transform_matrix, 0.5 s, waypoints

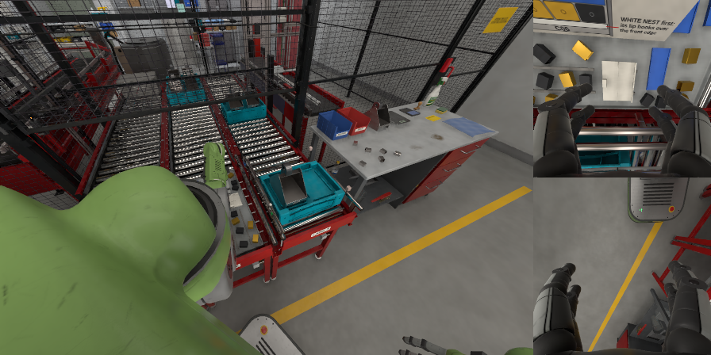R 354 -291 214, 0 0 -100, 0 100 0, 126, tips 18 -74 147, 18 74 147, -18 74 147, -18 -74 147. L 396 661 153, 2 5 -100, 40 92 5, 92, tips 18 57 148, 18 -51 148, -18 -51 148, -18 51 148. Base. Head 43 46. Camera 91 57 883, 51 47 -72, 68 -73 0
right matrix: -1.000 0.000 -0.002 0.354 0.000 1.000 0.000 -0.291 0.002 0.000 -1.000 0.214; gripper: 0.126; thumb: 0.018 -0.074 0.147; index: 0.018 0.074 0.147; middle: -0.018 0.074 0.147; ring: -0.018 -0.074 0.147
left matrix: -0.917 0.398 0.020 0.396 0.399 0.916 0.047 0.661 0.000 0.051 -0.999 0.153; gripper: 0.092; thumb: 0.018 0.057 0.148; index: 0.018 -0.051 0.148; middle: -0.018 -0.051 0.148; ring: -0.018 0.051 0.148
base: 0.000 0.000 0.000
head: 0.750 0.799

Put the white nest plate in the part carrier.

right matrix: -1.000 0.000 -0.001 0.354 0.000 1.000 0.001 -0.291 0.001 0.001 -1.000 0.214
left matrix: -0.904 0.427 0.022 0.401 0.427 0.903 0.049 0.657 0.001 0.054 -0.999 0.143; gripper: 0.101; thumb: 0.018 0.058 0.148; index: 0.018 -0.059 0.147; middle: -0.018 -0.059 0.147; ring: -0.018 0.059 0.147
